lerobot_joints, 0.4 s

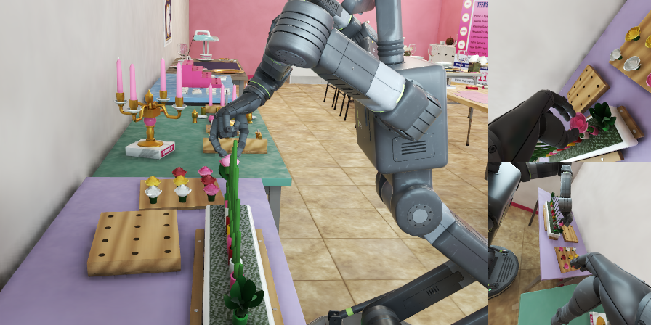R joints 37 110 15 109 145 -89 -27, 291 -330 396, 0 0 -100, 50 86 0, 96, tips 15 -12 123, 21 106 124, 4 106 125, -13 107 122, -28 104 102. L joints 133 28 -113 124 76 -101 97, 445 167 194, -5 42 -91, -96 -26 -7, 20, tips 15 -29 125, 24 -64 125, 6 -63 125, -10 -40 66, -21 -39 59. Torso joints 180. Base. Camera 385 1259 501, 2 -96 -29, -100 -3 3
{"right_j1.pos": 37.2, "right_j2.pos": 110.1, "right_j3.pos": 15.0, "right_j4.pos": 109.5, "right_j5.pos": 145.2, "right_j6.pos": -89.1, "right_j7.pos": -26.8, "right_grip.pos": 100, "right_thumb_x.pos": 14.9, "right_thumb_y.pos": -12.0, "right_thumb_z.pos": 123.1, "right_index_x.pos": 21.1, "right_index_y.pos": 105.6, "right_index_z.pos": 124.2, "right_middle_x.pos": 4.0, "right_middle_y.pos": 106.3, "right_middle_z.pos": 125.3, "right_ring_x.pos": -12.5, "right_ring_y.pos": 106.7, "right_ring_z.pos": 121.6, "right_little_x.pos": -28.2, "right_little_y.pos": 104.3, "right_little_z.pos": 102.2, "left_j1.pos": 132.8, "left_j2.pos": 27.7, "left_j3.pos": -112.7, "left_j4.pos": 123.9, "left_j5.pos": 76.5, "left_j6.pos": -100.9, "left_j7.pos": 96.8, "left_grip.pos": 21, "left_thumb_x.pos": 15.2, "left_thumb_y.pos": -28.8, "left_thumb_z.pos": 124.5, "left_index_x.pos": 23.7, "left_index_y.pos": -63.9, "left_index_z.pos": 125.1, "left_middle_x.pos": 6.1, "left_middle_y.pos": -63.2, "left_middle_z.pos": 125.5, "left_ring_x.pos": -10.1, "left_ring_y.pos": -39.9, "left_ring_z.pos": 66.0, "left_little_x.pos": -21.2, "left_little_y.pos": -39.1, "left_little_z.pos": 59.4, "t1.pos": 179.9, "forward.pos": 0.0, "left.pos": 0.0, "turn_left.pos": 0.0}

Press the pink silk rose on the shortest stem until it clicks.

{"right_j1.pos": 37.2, "right_j2.pos": 110.1, "right_j3.pos": 15.0, "right_j4.pos": 109.5, "right_j5.pos": 145.2, "right_j6.pos": -89.1, "right_j7.pos": -26.9, "right_grip.pos": 100, "right_thumb_x.pos": 14.9, "right_thumb_y.pos": -12.0, "right_thumb_z.pos": 123.1, "right_index_x.pos": 21.1, "right_index_y.pos": 105.6, "right_index_z.pos": 124.3, "right_middle_x.pos": 3.9, "right_middle_y.pos": 106.3, "right_middle_z.pos": 125.3, "right_ring_x.pos": -12.6, "right_ring_y.pos": 106.7, "right_ring_z.pos": 121.6, "right_little_x.pos": -28.2, "right_little_y.pos": 104.3, "right_little_z.pos": 102.2, "left_j1.pos": 132.2, "left_j2.pos": 26.5, "left_j3.pos": -113.0, "left_j4.pos": 123.1, "left_j5.pos": 76.5, "left_j6.pos": -101.2, "left_j7.pos": 97.0, "left_grip.pos": 9, "left_thumb_x.pos": 15.8, "left_thumb_y.pos": -36.1, "left_thumb_z.pos": 122.7, "left_index_x.pos": 23.1, "left_index_y.pos": -61.0, "left_index_z.pos": 124.5, "left_middle_x.pos": 6.1, "left_middle_y.pos": -59.3, "left_middle_z.pos": 124.1, "left_ring_x.pos": -10.1, "left_ring_y.pos": -40.9, "left_ring_z.pos": 65.0, "left_little_x.pos": -21.0, "left_little_y.pos": -39.1, "left_little_z.pos": 58.4, "t1.pos": 179.9, "forward.pos": 0.0, "left.pos": 0.1, "turn_left.pos": 0.0}
